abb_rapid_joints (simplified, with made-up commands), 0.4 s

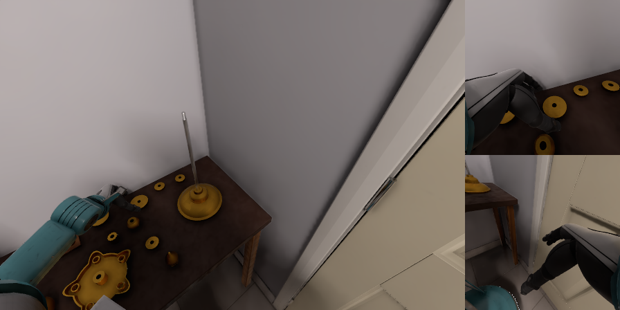R joints -48 37 -2 134 30 -27 30, 225 -197 13, 0 52 -86, 100 0 0, 96, tips 15 -12 123, 21 106 124, 4 106 125. L joints -26 30 26 119 11 -55 83, 369 506 49, 47 -17 -86, -34 -94 0, 55, tips 15 1 125, 15 -94 126, 6 -44 74. Torso joints 281. Base. Head 24 42. Camera 155 34 602, 68 30 -67, 41 -91 0
T_ROB_R: MoveAbsJ [-47.9,36.6,-2.1,134.1,29.8,-26.6,29.8], v10, fine, tool0;
T_ROB_R: g_MoveTo 96.0;
T_ROB_R: Set_thumb [15.0,-12.0,123.1];
T_ROB_R: Set_index [21.2,105.6,124.3];
T_ROB_R: Set_middle [4.0,106.3,125.3];
T_ROB_L: MoveAbsJ [-25.6,30.3,26.0,118.9,11.3,-55.1,83.2], v10, fine, tool0;
T_ROB_L: g_MoveTo 54.8;
T_ROB_L: Set_thumb [15.1,0.8,124.5];
T_ROB_L: Set_index [14.9,-94.0,125.6];
T_ROB_L: Set_middle [6.3,-43.9,73.9];
Set_torso [280.6];
Set_base [0.0,0.0,0.0];
Set_head [24.0,42.1];

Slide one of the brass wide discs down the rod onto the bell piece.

T_ROB_L: MoveAbsJ [-23.3,29.6,23.9,115.8,9.7,-53.5,82.9], v40, fine, tool0;
T_ROB_L: g_MoveTo 48.8;
T_ROB_L: Set_thumb [15.1,-1.5,124.5];
T_ROB_L: Set_index [14.9,-91.5,125.6];
T_ROB_L: Set_middle [6.3,-44.0,73.3];
Set_base [-0.1,0.1,0.0];
